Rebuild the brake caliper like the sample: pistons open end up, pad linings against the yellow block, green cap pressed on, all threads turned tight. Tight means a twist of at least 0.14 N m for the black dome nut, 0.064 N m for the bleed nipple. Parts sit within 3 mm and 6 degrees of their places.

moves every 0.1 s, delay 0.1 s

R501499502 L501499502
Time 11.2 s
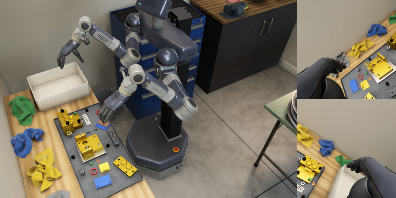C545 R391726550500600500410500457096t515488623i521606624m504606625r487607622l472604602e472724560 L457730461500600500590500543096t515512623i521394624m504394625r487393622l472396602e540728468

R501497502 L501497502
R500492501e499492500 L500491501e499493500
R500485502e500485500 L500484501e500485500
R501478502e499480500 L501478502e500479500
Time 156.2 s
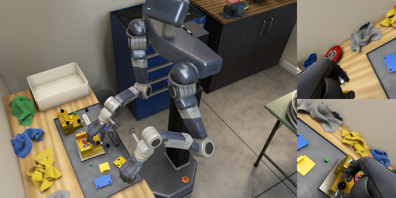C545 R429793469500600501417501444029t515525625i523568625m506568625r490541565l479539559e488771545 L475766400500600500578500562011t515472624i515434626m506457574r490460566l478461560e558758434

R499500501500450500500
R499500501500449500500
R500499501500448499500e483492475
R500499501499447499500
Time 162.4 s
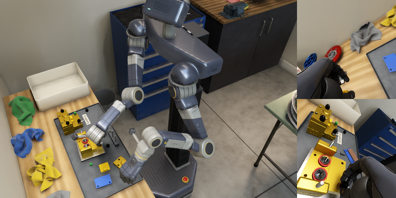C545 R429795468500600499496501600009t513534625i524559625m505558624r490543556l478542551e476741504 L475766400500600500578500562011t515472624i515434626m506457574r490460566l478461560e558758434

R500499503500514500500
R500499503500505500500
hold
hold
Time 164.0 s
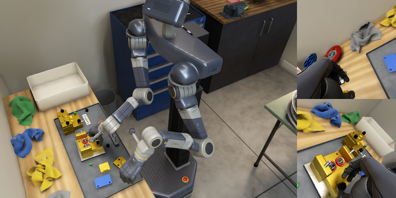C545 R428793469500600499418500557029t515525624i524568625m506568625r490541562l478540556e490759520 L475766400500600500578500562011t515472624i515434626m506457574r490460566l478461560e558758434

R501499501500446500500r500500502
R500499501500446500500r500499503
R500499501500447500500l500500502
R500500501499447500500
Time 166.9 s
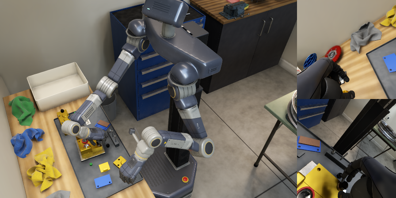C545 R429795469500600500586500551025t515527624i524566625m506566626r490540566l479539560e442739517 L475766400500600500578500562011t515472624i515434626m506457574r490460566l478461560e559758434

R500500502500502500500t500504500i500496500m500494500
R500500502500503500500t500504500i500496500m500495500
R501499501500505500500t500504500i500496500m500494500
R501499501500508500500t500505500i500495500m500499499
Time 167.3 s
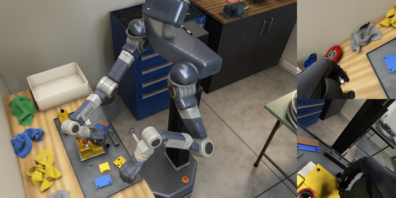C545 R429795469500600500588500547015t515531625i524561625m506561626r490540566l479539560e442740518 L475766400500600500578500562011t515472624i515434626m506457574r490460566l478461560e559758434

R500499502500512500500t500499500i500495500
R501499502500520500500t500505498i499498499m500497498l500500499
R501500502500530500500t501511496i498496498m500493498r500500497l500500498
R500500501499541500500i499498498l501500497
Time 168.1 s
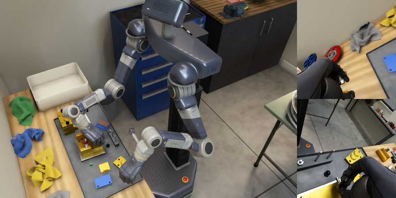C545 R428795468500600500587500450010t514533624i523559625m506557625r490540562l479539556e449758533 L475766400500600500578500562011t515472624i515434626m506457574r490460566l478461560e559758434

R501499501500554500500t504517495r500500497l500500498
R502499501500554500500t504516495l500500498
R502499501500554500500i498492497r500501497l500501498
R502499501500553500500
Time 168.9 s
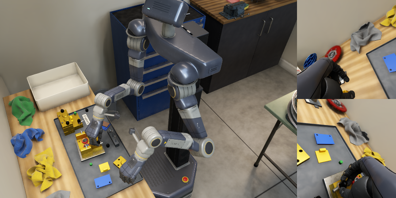C545 R428795469501600500444501417009t515534624i523560625m506557625r490541557l478541552e477773553 L475766400500600500578500562011t515472624i515434626m506457574r490460566l478461560e559758434

R501499500500552501500r500502499l500501499
R500499499500553501500
R500499500500554500500
R500499500501554500500e503483453
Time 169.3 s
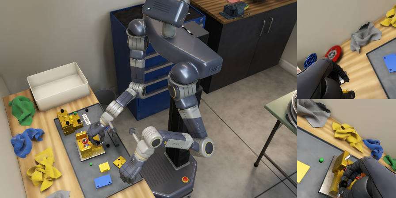C545 R428796469501600499401500483009t515534624i523559625m506556625r490543556l478542550e480771546 L475766400500600500578500562011t515472624i515434626m506457574r490460566l478461560e558758434

R499499500501554500500
R500499500501554500500
R499499500501554500500
R499499501500553500500
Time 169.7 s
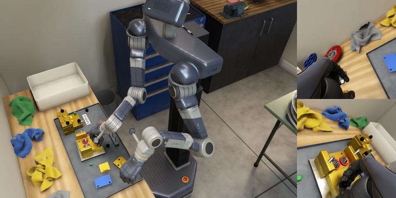C545 R429796469500600500421501562009t514533624i523559625m506555624r490543556l478542550e481763526 L475766400500600500578500562011t515472624i515434626m506457574r490460566l478461560e558758434

R499499501500551500500e490462458
R498499501501548500500e491457461
R499499502501545500500i499495498e487457467
R499499501500536500500
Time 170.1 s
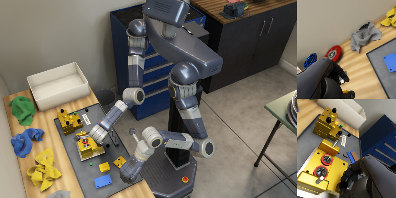C545 R429796469500600500486500599009t513533624i523558625m506556624r490543556l478542550e477747507 L476766400500600500578500562011t515472624i515434626m506457574r490460566l478461560e558758434

R499499501500526500500e484476487
R499499502500516500500
hold
hold
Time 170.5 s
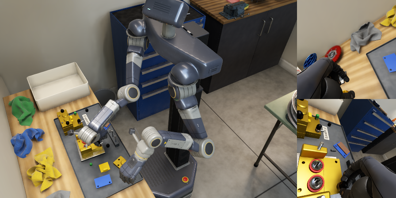C545 R429796469500600500520500598009t513533624i523559625m506556625r490543556l478542550e472736501 L475766400500600500578500562011t515472624i515434626m506457574r490460566l478461560e558758434

R499498502
R499498502500498500500t502508498i500497499m500497499
R499497502500495500500t500499500i500501500m500501500
R499494502500490500500t500498500i500502500m500502500e509500499
R499493502500485500500t500497500i500503500m500503500
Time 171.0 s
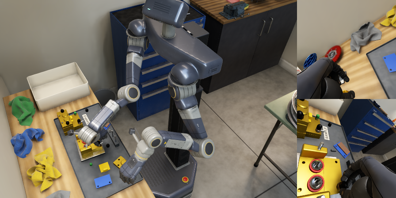C545 R429795469500600500518500598011t513532624i523559625m506556625r490543556l478542550e472737501 L475766400500600500578500562011t515472624i515434626m506457574r490460566l478461560e558758434

R501493501500476500500t501498499i500504500m500503499
R501494501500466500500t501495500i500507501m500509500r500498502l500499502
R501497500500456500500t501495500m500509500r500499504l500499503
R501499500500449500500t501497500r500497505l501498506
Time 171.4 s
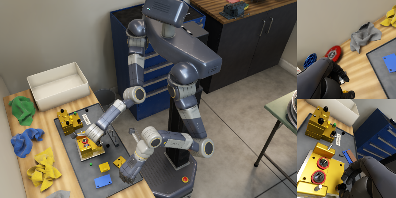C545 R428793469500600500482500598019t513528624i523563625m506561625r490543556l478542551e481742504 L475766400500600500578500562011t515472624i515434626m506457574r490460566l478461560e558758434

R501499501500445500500t501499500i501502500m501503500r500499506l501499503
R501499501500444500500t501500500e517536544
R500499501500445500500r500500504l501499503
R500499501500445501500l501498503
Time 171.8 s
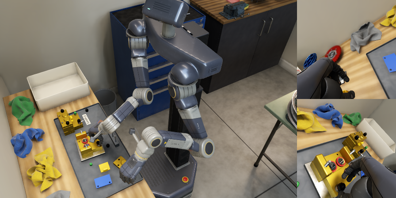C545 R428793469501600500416501554028t514525624i524568625m506568625r490540563l479540555e490759521 L475766400500600500578500562011t515472624i515434626m506457574r490460566l478461560e558758434

R500499501500445501500r500500502
R501499501500445500500l500500502
R501499501500446500500
R500499501500447500500r500500501
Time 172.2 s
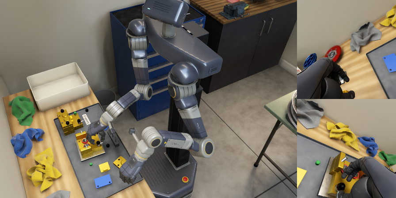C545 R428793469500600500404500472029t515525624i524568625m507569625r491540565l479538558e489770541 L475766400500600500578500562011t515472624i515434626m506457574r490460566l478461560e558758434

R500500502500449500500
R499500502500450500500
R499500501500449499500e488496484
R499500501500448499500
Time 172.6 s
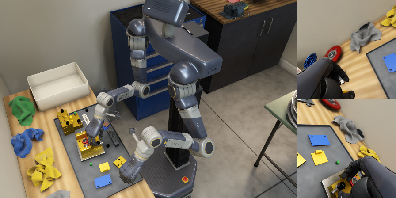C545 R429793469499600501453501412029t515525624i524568625m507569625r491540566l479539559e484772547 L475766400500600500578500562011t515472624i515434626m506457574r490460566l478461560e558758434

R500500500500447499500
R500499501499446500500
R500499501499445500500
R501499501500444500500e463476469
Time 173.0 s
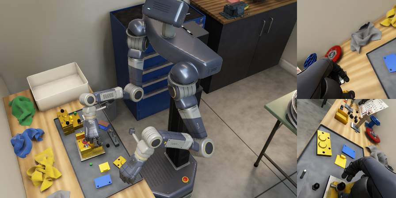C545 R429793468500600500532500405029t515525624i524568625m507569625r491540566l479539559e474767535 L475766400500600500578500562011t515472624i515434626m506457574r490460566l478461560e558758434

R501499502500444500500
R500499502500445500500
R500499502500453500500
R501499501500464500500e474479491
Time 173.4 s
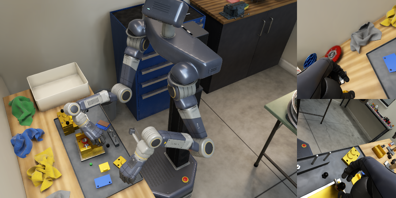C545 R429793468500600500593500462029t515525624i524568625m507569625r491540566l479539559e458756524 L475766400500600500578500562011t515472624i515434626m506457574r490460566l478461560e559758434

R501500501500470500500e472482500
R500501502500472500500e471481502
R501502502499469500500e475477496
R501504502500462500500e482471488
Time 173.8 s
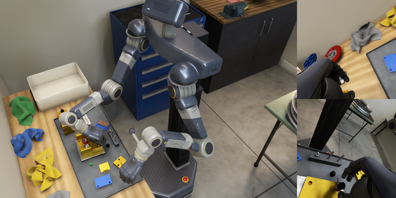C545 R429793469500600500599500512029t515525624i524568625m507569625r491540566l479539559e446747522 L475766400500600500578500562011t515472624i515434626m506457574r490460566l478461560e559758434

R500505502500464500500e491474483
R500505501500474500500
R501503501500484500500
hold
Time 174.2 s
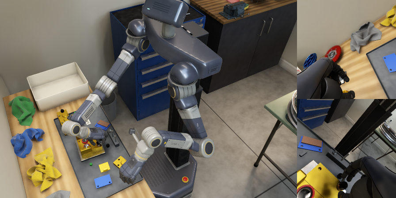C545 R428795469500600500581500558029t515525624i524568625m507569625r491540566l479539559e441738517 L475766400500600500578500562011t515472624i515434626m506457574r490460566l478461560e559758434

hold
hold
hold
hold
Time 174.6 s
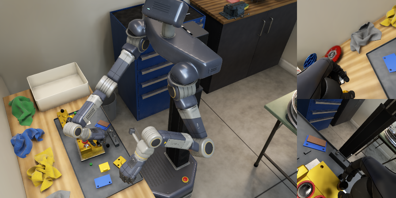C545 R428795469500600500578500563029t515525624i524568625m507569625r491540566l479539559e442737516 L475766400500600500578500562011t515472624i515434626m506457574r490460566l478461560e558758434

hold
R502499502
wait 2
Rt500501500i500499500
Rt500505500i500495500m500496500
hold
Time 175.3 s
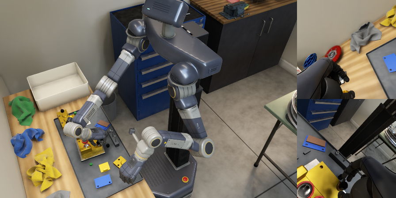C545 R429795469500600500578500562028t515525624i524568625m507569625r491540566l479539559e442737516 L475766400500600500578500562011t515472624i515434626m506457574r490460566l478461560e559758434

R501500501499501500500t500505500i500495500m500496500
R500500501499502500500t500504500i500495500m500496500
R500499502500503500500t500504500i500495500m500496500
R501499502500505500500t500504500i500495500m500496500
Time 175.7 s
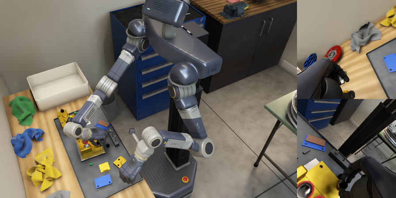C545 R429796469500600500579500561018t515531624i524562625m507564625r491540566l479539559e442738516 L475766400500600500578500562011t515472624i515434626m506457574r490460566l478461560e559758434

R501499502500508500500t500499500i500498500m500496500
R501499502500513500500i499500500m500496501
R501500502500521500500m500495500
R501500501500530500500m500495500
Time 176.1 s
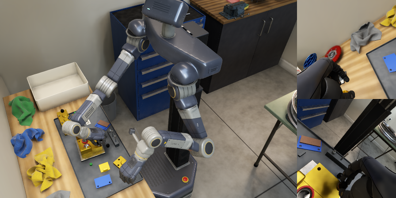C545 R429795469500600500586500550014t514530625i524560626m507559625r491540566l479539559e441739518 L475766400500600500578500562011t515472624i515434626m506457574r490460566l478461560e559758434

R500500501499542500500m500494500
R500499502499551500500t501507499i500496499m500498499r500500499
R500499502500555500500t502514497i499493498m499496497r500500497l500500498
R500500502500555500500t503520494i499491497m499493495
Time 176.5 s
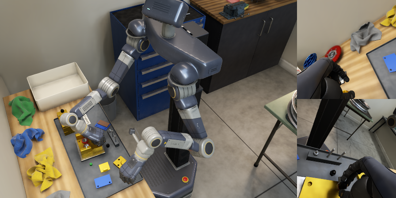C545 R429795468500600500600500492013t514529625i523559626m507556627r491540566l479539559e443751529 L475766400500600500578500562011t515472624i515434626m506457574r490460566l478461560e559758434

R501500502500555500500m499492495r500500497l501500497
R501499502500555500500t504518494i499491497m499491496r500500497l501501497
R502499502499555500500
R502499502499555500500i498490497r499500497l500500498
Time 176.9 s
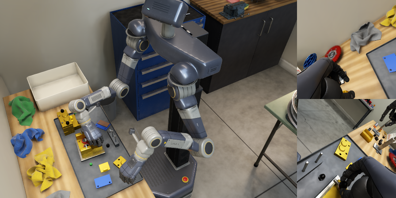C545 R428796468500600501560500420009t513533624i524558625m506556625r491540562l479539556e457765543 L475766400500600500578500562011t515472624i515434626m506457574r490460566l478461560e559758434

R502499502500554500500m500491496r499500497l500500498
R502499501500553500500
R502499501500552501500r500501497l500501498
R502499501500550501500
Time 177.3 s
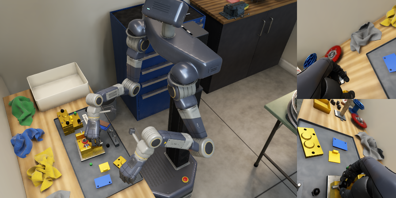C545 R428796469501600500480500402009t514533624i524558626m506556626r490540559l479540554e472772553 L475766400500600500578500562011t515472624i515434626m506457574r490460566l478461560e559758434

R502499501500550501500
R502499500500550501500i498489496r500501499l500501499
R502499500500548501500
R502499500501546500500
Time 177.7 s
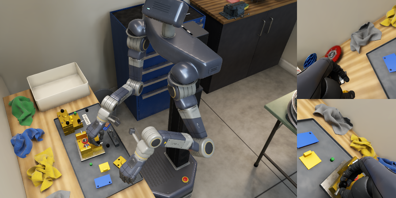C545 R428796469501600500417500444009t514533624i524558626m506556625r490541557l478541552e476773553 L475766400500600500578500562011t515472624i515434626m506457574r490460566l478461560e558758434

R502498500501539500500r500501499l500501499
R502498500501528501500
R501498500500517501500
R501498500500507500500
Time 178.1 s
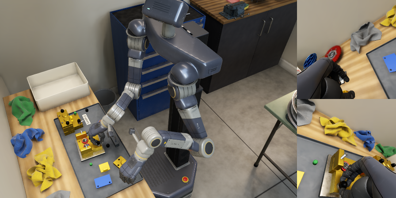C545 R428796469500600500400500499009t514533624i524558626m506555625r490542556l478542551e474770542 L475766400500600500578500562011t515472624i515434626m506457574r490460566l478461560e558758434

hold
Rt503512497i498492497m500494498r499501499
hold
Rt502506499i499496499m500497499
R501497500500497500500t500501500i501500500m500500499r501499500
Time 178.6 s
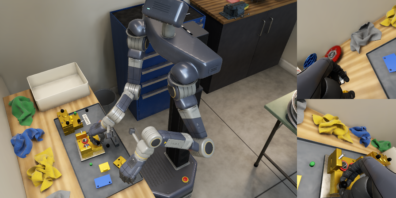C545 R428796469500600500400500505010t514532624i524558626m506556626r490543556l478542551e474769541 L475766400500600500578500562011t515472624i515434626m506457574r490460566l478461560e558758434

R501496500500494500500t500499499i500502500m500501499
R501494500500490500500t500498499i500503499m500503499
R501494500500484500500t500497500i499504500m500503500
R501495501500476500500t501493500i500509500m500510500r500499502l500499501
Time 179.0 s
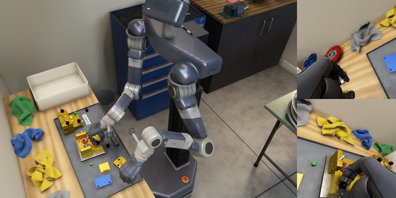C545 R428794469500600500400500497014t514530624i525559626m506558626r491542556l478542551e474770542 L475766400500600500578500562011t515472624i515434626m506457574r490460566l478461560e558758434

R501496502500468500500t501495500i500508500m500512499r500499506l501497503
R501498502500460500500i500506500m500508500r499499505l501498506
R500500502500455500500i499502500l500500504
R500501502500453500500m500499500r499501504l500500503
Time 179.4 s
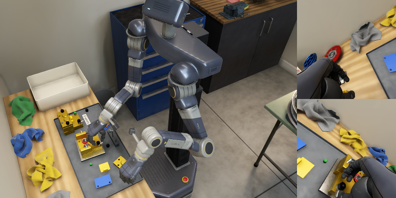C545 R429793468501600500413501451029t515525624i524568626m506569625r491541560l479540554e475772550 L475766400500600500578500562011t515472624i515434626m506457574r490460566l478461560e558758434

R500502501500455500500l500500502
R500503501499460501500
R500504501499467501500r500500502l500500502
R500505501499476500500
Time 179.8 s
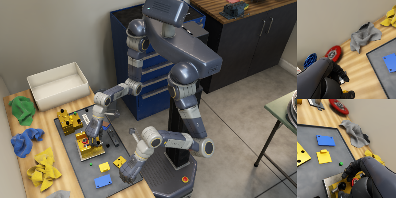C545 R429794469500600500463500407029t515525624i523569626m506568625r490541564l478540557e473773554 L475766400500600500578500562011t515472624i515434626m506457574r490460566l478461560e558758434

R500504501500485500500
Rr500499501
Rl501499501
hold
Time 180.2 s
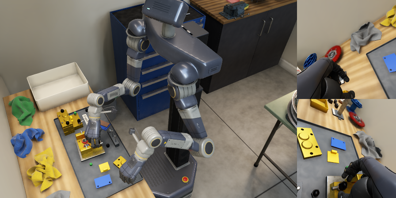C545 R428795468500600500487500401029t515525624i523569626m506568625r490541565l478540559e471772553 L475766400500600500578500562011t515472624i515434626m506457574r490460566l478461560e559758434

hold
Rt500504500i500494499m500496500
hold
Ri500495500m500496500
Rt500503500i500496500m500496500
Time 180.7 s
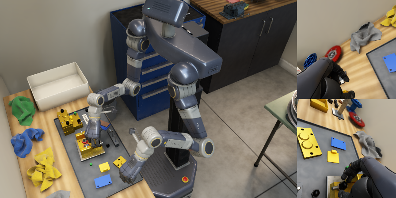C545 R428795468500600500486500401022t515528624i524564625m506565625r490540566l479539560e471772553 L475766400500600500578500562011t515472624i515434626m506457574r490460566l478461560e558758434

Rt500503500i500497500m500496500
Rt500503500i500495500m500496500
Rt500504500i500496500m500495500
Rt500504500i500496500m500496500
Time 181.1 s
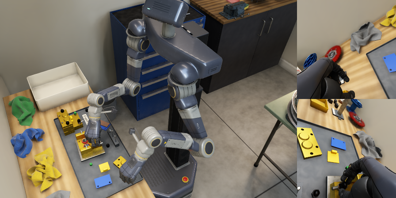C545 R428795468500600500486500401015t515531624i524560625m506560625r490540566l479539560e471772553 L475766400500600500578500562011t515472624i515434626m506457574r490460566l478461560e558758434

Rt500499500i500501500m500495500
Rt501505499i499497499m500498499
Rt501514495i498492497m500495497r500500497l500500498
R501500502t502518494i498490497m500494496l501500497
R501500502500502500500i499491497r500500497
R501499501500507500500i499490497m500493497r500500497l501501497
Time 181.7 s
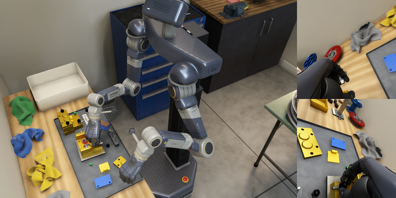C545 R428796469500600500486500401011t515533624i523559625m506558625r490540564l479539557e471772553 L475766400500600500578500562011t515472624i515434626m506457574r490460566l478461560e558758434

R501499501500516500500r500500497
R501499501499524500500t502517495m499492497l500500498
R501500501500532500500t503518494i497490496m499492496r500500497l500500498
R501500501500540500500t504521493i497489496m499491496l500500498
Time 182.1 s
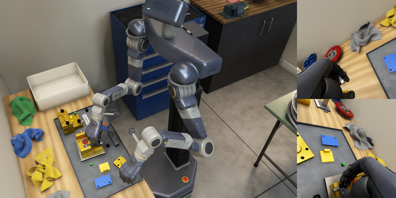C545 R428796469500600500458500409009t514533624i525558625m506557625r490540561l479540555e474773555 L475766400500600500578500562011t515472624i515434626m506457574r490460566l478461560e558758434

R500500501500545500500t505522491i497488495m500490495r500501497l500501498
R500500501500546500500l500501498
R500500501500545500500t505522492r500501498
R500499501500543500500
